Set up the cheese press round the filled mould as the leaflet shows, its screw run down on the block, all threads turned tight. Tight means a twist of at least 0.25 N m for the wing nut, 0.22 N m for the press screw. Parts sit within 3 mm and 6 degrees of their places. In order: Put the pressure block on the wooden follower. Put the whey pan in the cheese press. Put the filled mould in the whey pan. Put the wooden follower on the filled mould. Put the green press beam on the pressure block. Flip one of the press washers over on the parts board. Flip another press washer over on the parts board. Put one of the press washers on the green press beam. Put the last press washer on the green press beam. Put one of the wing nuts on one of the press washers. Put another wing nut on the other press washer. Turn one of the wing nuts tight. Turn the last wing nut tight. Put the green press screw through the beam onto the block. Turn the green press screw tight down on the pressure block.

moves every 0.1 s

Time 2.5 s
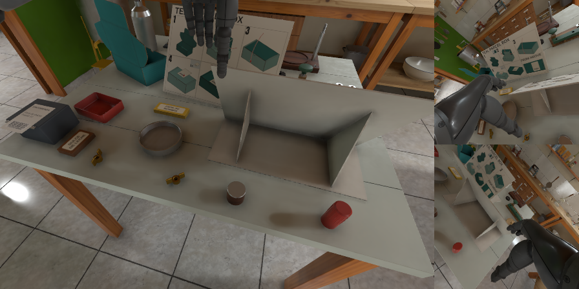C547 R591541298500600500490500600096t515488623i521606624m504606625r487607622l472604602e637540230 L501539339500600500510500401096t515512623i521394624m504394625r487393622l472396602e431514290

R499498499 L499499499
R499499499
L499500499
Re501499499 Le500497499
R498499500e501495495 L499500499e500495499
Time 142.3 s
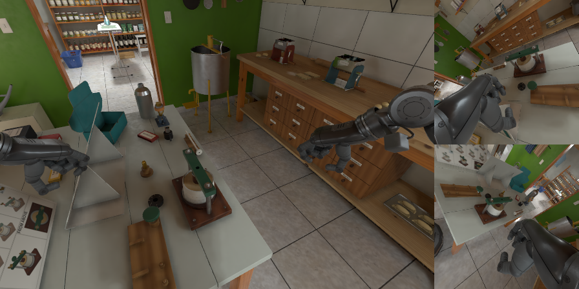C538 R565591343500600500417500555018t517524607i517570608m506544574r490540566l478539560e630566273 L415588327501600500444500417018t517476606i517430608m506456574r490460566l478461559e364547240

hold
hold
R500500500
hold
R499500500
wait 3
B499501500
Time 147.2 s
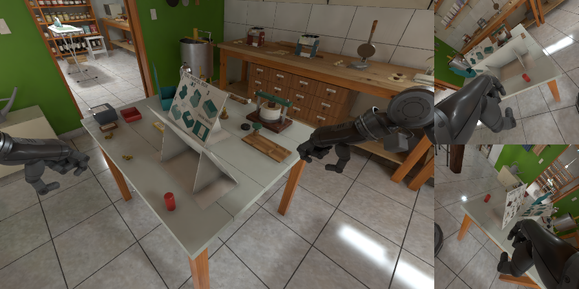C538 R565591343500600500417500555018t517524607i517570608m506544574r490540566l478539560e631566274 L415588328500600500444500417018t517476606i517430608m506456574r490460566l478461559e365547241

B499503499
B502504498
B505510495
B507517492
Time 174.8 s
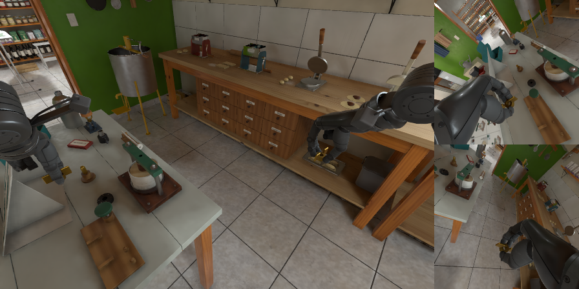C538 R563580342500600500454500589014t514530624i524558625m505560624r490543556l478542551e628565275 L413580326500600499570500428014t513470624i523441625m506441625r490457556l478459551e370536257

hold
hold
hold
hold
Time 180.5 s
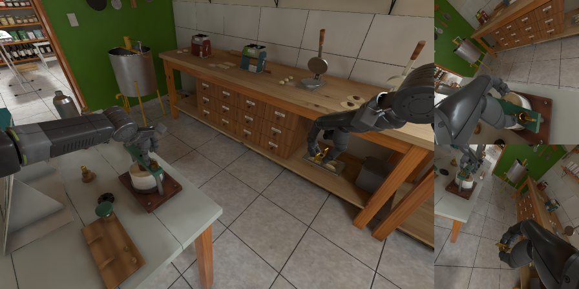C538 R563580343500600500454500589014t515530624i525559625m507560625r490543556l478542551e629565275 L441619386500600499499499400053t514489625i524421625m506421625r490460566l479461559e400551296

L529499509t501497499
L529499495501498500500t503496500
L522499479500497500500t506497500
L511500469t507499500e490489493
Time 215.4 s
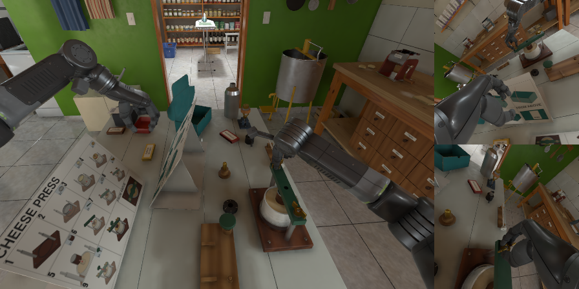C538 R551620376499600502533499594009t512535623i523554624m505564625r490543556l478542551e600589299 L445582375500600500405500470031t515476624i523430625m506430625r490460566l478460559e403548297

hold
Rt512525489i498491496m500482491
Rt506512497i499496499m500492497
Rt500499500i500501500m499500500
Rm499501500
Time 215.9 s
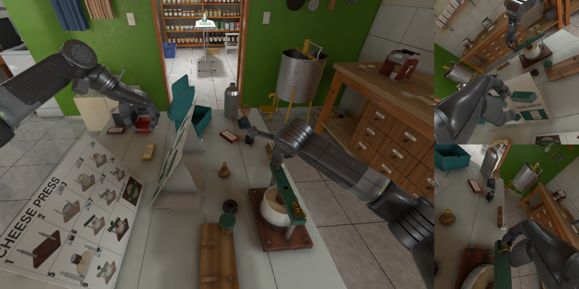C538 R551620377499600501534499594011t512534624i523556625m506565625r490543556l478542551e600589299 L445583375500600500405500470031t515476624i523430625m506430625r490460566l478460559e403548298

Rt501499500i500501500m500501500
Rt501499500i500502500m500502500
Rt501497500i500504500m500504500
Rt503491500i501513500m500508500r500498503l500498504
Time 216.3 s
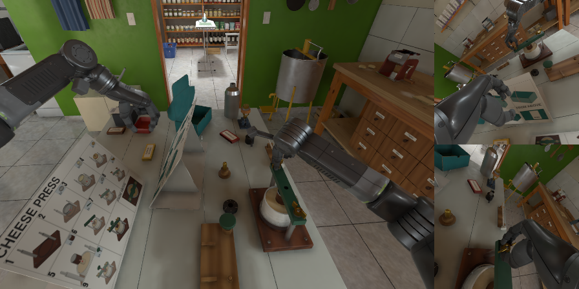C538 R551620376499600501534499594018t512531624i523559625m505569626r490543556l478542551e600589299 L445583375500600500405500470031t515476624i523430625m506430625r490460566l478460559e403548298

Rt504490500i500515500m501508499r500499503l500499503
Rt503494500i500511500m501503499r500498507l501498506
Rt501499501i500503501m501498500r500500504l500500503
Ri500498501m500495501r500500504l500500503
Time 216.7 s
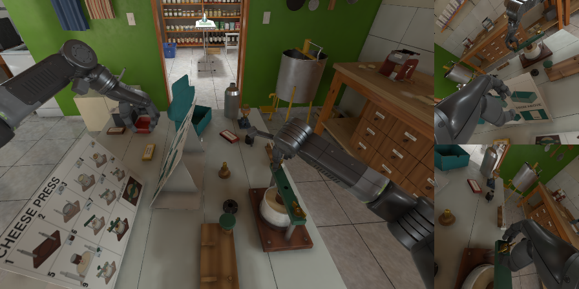C538 R551621376499600501534499594034t515523624i524571625m506573625r490541563l478540557e600589299 L445583375500600500405500470031t515476624i523430625m506430625r490460566l478460559e403548298

Rr500500502l500500502
Rm500498500r500500502
hold
Rr500499501l501500501
R500496499r500499501
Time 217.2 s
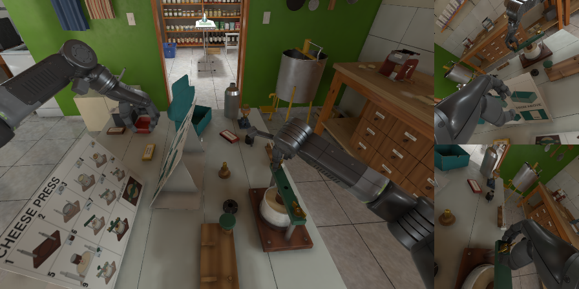C538 R551621376499600501534499594030t515524625i523569626m506570625r490541565l478540558e600589299 L445583375500600500405500470031t515476624i523430625m506430625r490460566l478460559e403548298

R501489499499501499500r500499501
R500481498498501499500t500497500i500503500m500503500l500499501
R496475495498499499500t500492500i500509500m500508500
R487477488499496499500t500487500i500514500m500513500
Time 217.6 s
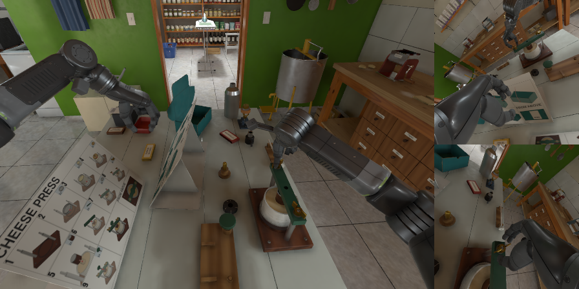C538 R550613375500600499534501594041t515519625i524575626m506575625r490540566l479539560e599587301 L445583375500600500405500470031t515476624i523430625m506430625r490460566l478460559e403548298

R473487476500493500500t500486500i500514500m500514500
R462500465500490500500
R456510460500489500500
R455515460500488500500e490512500
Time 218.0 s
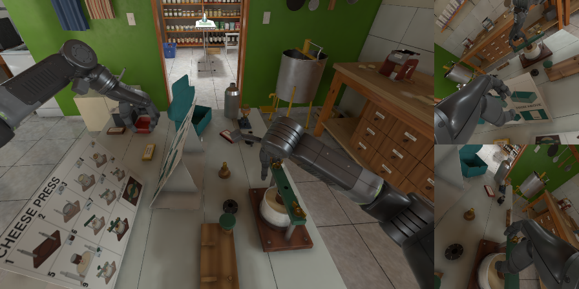C538 R535614362500600500521500598064t515508625i524586626m506587625r490540566l479539560e597589301 L445582375500600500405500470031t515476624i523430625m506430625r490460566l478460559e403548298

R455518460500487500500
R456520461499486500500
R458524462499487500500
R461530464499487501500
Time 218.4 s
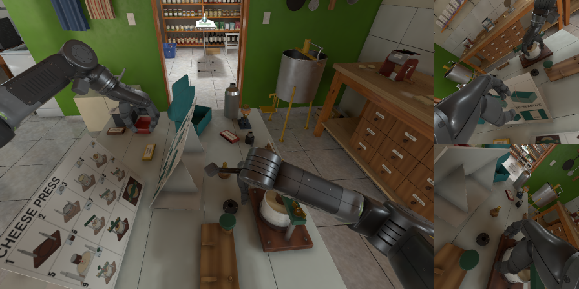C538 R518623347501600499503501600064t515507625i524586626m506587625r490540566l479539560e591596301 L445583376500600500405500470031t515476624i523430625m506430625r490460566l478460559e403548298

R467536469500488501500
R475538476500490500500
R485533485500493500500e497513492
R494524494500496501500e502506494
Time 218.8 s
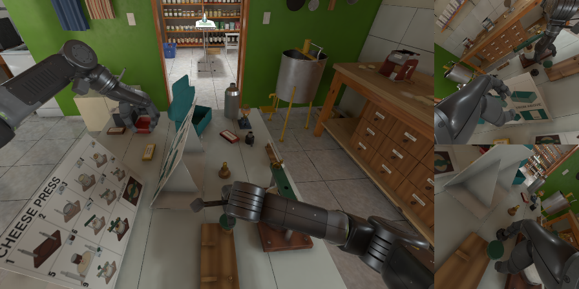C538 R509637339501600499490501600064t515507625i524586626m506587625r490540566l479539560e588603298 L445583376500600500405500470031t515476624i523430625m506430625r490460566l478460559e404548298

R500512499
hold
R501499499500500500500
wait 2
R500504500501500500500
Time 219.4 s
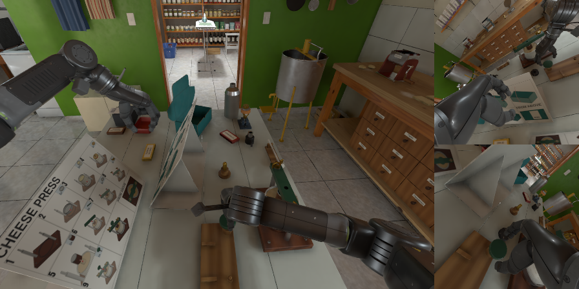C538 R509640339500600499489501599064t515507625i524586626m506587625r490540566l479539560e588604297 L445583376500600500405500470031t515476624i523430625m506430625r490460566l478460559e404548298

R501513501
R501520501501500500500
R501521500
R500514499
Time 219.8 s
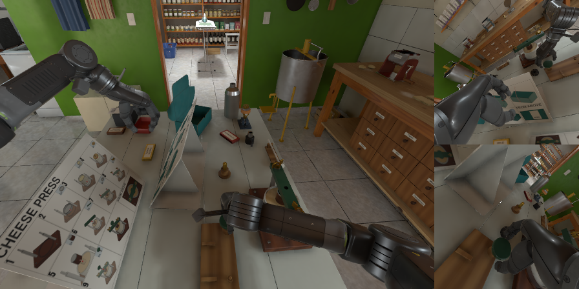C538 R509646339500600500489500599064t515507625i524586626m506587625r490540566l479539560e588606295 L445583376500600500405500470031t515476624i523430625m506430625r490460566l478460559e404548298

hold
hold
Rt500499500m500499500
Rt500504500i500495500m500493500
Rt500510500i500490500m500488500
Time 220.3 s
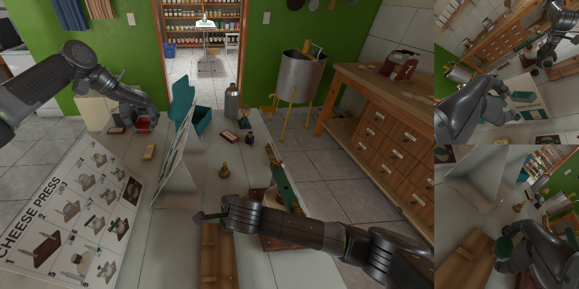C538 R509648339500600500489500599063t515507625i524585626m506585625r490540566l479539560e588607294 L445583376500600500405500470031t515476624i523430625m506430625r490460566l478460559e404548298

Ri500490500m500488500
Rt500509500m500495500
Rt500499499i500499499m500499499
Rt501506499i500496499m500496499r500500499l500500499
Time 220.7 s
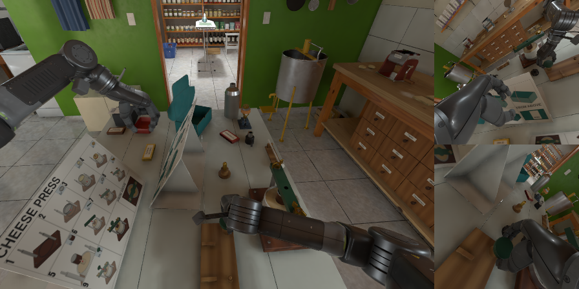C538 R509648339500600500489500599050t515513625i524578626m507577626r490540566l479539560e588607294 L445583376500600500405500470031t515476624i523430625m506430625r490460566l478460559e404548298

Rt501514498i499492499m500492498r500500497l501500497
Rt501519497i499491499m500490498
Rr500500497l501501497
Rt501520497i499489498m499489497r500500497l501500497
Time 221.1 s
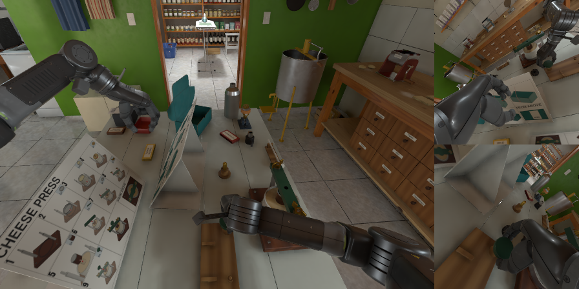C538 R509648339500600500489500599047t515514624i524577625m507576625r490540563l479539557e588607294 L445583376500600500405500470031t515476624i523430625m506430625r490460566l478460559e404548298

Rt501519497
Rr500500497l500500498
Rr500500497l500500498
hold
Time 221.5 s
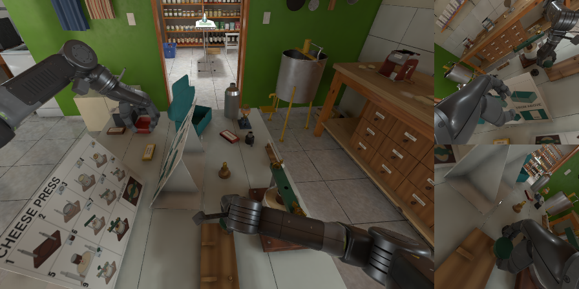C538 R509648339500600500489500599047t515514624i524576625m506576625r491540559l479539554e588607294 L445583376500600500405500470031t515476624i523430625m506430625r490460566l478460559e404548298

Rr500501498l500501498
hold
hold
R501499499r499501499l500501499
hold
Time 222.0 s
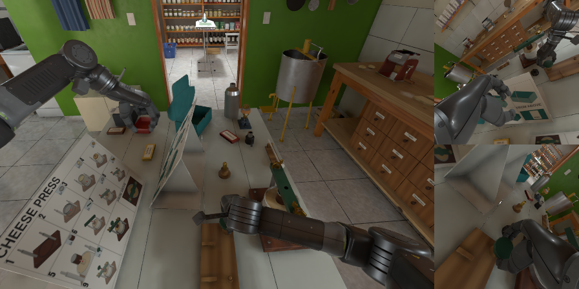C538 R509648339500600500489500599047t515514624i524576625m506576625r490541557l479541552e589607294 L445583376500600500405500470031t515476624i523430625m506430625r490460566l478460559e404548298

hold
R501490499t500519497r500502499l500501499
R501480499500499500500
R501471500500495500500
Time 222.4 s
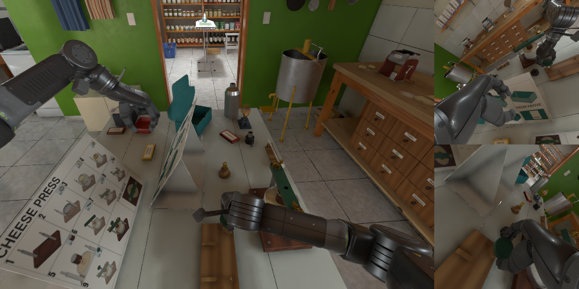C538 R509644339500600500488500599047t515514624i524576625m506576625r490543556l478542551e589606295 L445583376500600500405500470031t515476624i523430625m506430625r490460566l478460559e404548298

R503470500500490500500
R510468502500481500500
R518467504500472500500e536468500
R524469506500468500500e540463496
